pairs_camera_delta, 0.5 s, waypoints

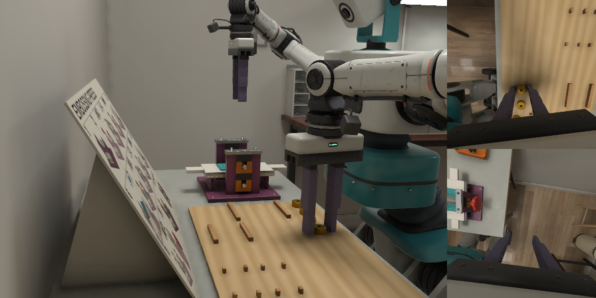R 47 -154 1329, -1 98 21, -19 -21 96, 60. L 170 136 804, -2 98 21, -93 6 -36, 34. Base. Camera 1122, 2 -98 -21

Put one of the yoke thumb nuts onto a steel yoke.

R: rotation rx=-0.1 ry=+0.0 rz=+0.1 | L: position x=+0 y=-16 z=-2 grip=-34 | base forward=+0 left=+0 turn_left=+0.0
